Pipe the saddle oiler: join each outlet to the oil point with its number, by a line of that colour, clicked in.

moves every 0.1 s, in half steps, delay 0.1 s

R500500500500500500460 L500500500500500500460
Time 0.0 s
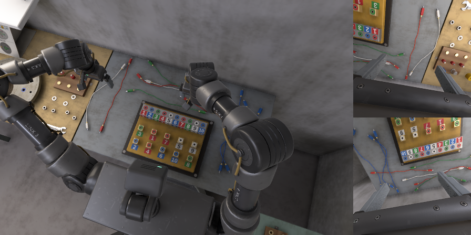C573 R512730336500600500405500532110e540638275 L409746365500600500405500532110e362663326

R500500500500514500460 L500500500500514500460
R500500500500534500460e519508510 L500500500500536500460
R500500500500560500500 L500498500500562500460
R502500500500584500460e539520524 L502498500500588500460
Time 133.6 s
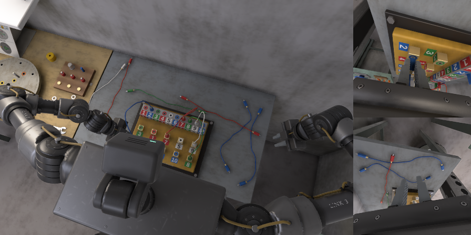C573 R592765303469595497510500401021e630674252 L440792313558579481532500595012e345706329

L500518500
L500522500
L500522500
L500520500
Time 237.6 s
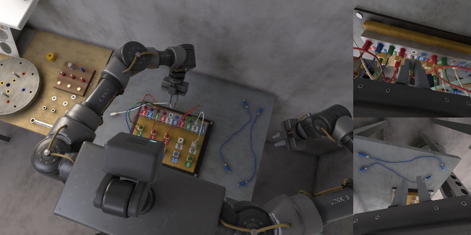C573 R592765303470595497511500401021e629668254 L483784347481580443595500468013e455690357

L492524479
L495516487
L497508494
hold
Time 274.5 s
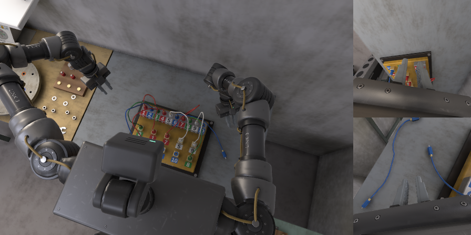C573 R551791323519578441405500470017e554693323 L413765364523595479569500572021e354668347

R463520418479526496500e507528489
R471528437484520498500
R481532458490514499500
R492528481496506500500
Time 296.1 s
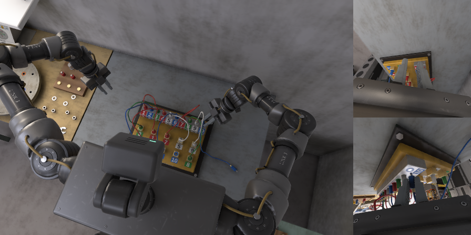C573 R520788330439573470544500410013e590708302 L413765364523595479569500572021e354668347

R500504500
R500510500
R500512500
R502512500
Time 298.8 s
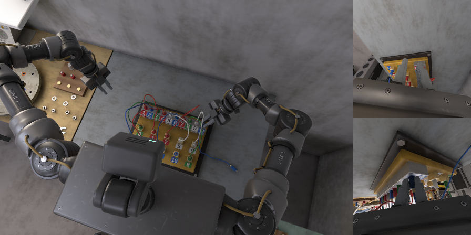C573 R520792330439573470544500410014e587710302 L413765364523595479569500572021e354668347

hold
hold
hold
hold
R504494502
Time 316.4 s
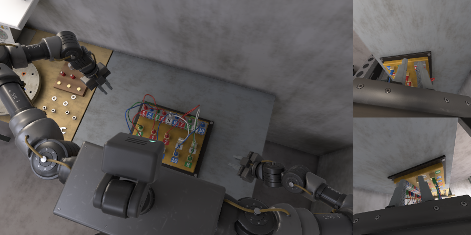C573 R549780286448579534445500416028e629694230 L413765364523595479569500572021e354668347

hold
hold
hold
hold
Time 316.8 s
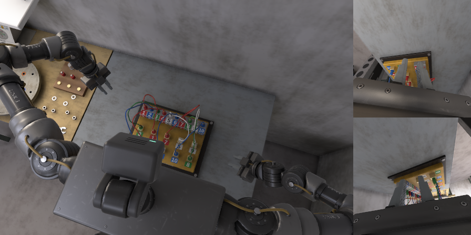C573 R549780286448579534445500416028e629694230 L413765364523595479569500572021e354668347

hold
hold
hold
hold
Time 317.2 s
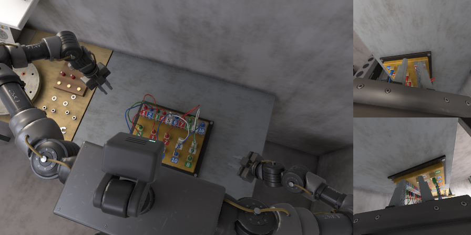C573 R549780286448579534445500416028e629694230 L413765364523595479569500572021e354668347

done
